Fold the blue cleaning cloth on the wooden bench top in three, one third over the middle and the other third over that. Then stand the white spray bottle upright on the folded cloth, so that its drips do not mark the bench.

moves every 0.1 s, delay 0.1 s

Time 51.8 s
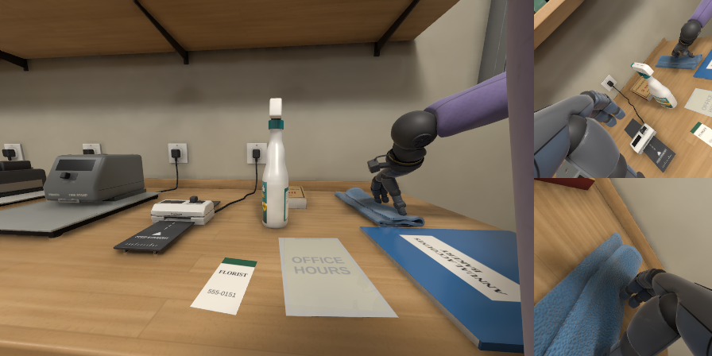C509 R578537364526596499513498599075t516495606i526585607m507585607e621466299 L450452296500600500464500407082t517511604i526408607m507408607e412449220 E460509

hold
R500497499
R499490499
R498482498
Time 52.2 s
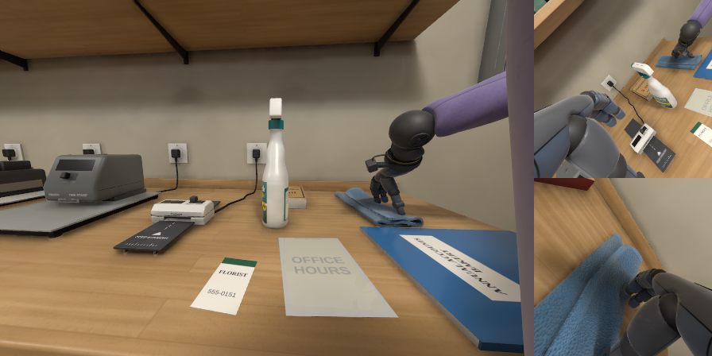C509 R578537364526596498513498599075t516495606i526585607m507585607e621466300 L450452296500600500464500407082t517511604i526408607m507408607e412449220 E460509

R494476494501497500500t500508501i500494500m500497500
R491472490502494499500t501516502i500488500m500493500
R487468487502492498500t500502499i500497500m500497500
R484466485502491497500t500504500i500495500m500498500
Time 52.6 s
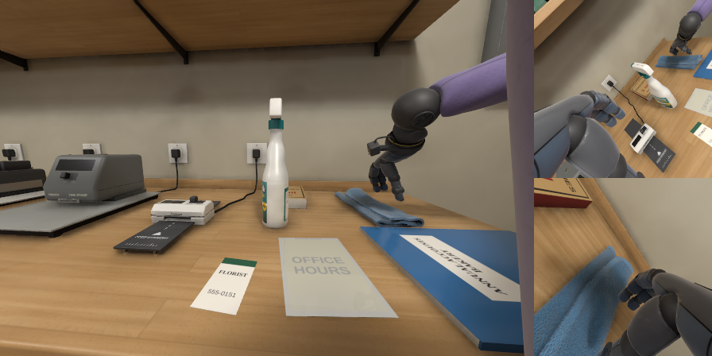C509 R575526362527596502507496600059t517505607i526579607m507579607e622462297 L450452296500600500464500407082t517511604i526408607m507408607e412449220 E460509

R486471487501492498500t500494499i500502500m500502500
R491479490501494499500t500496499
R495489494
R499496497500499499500
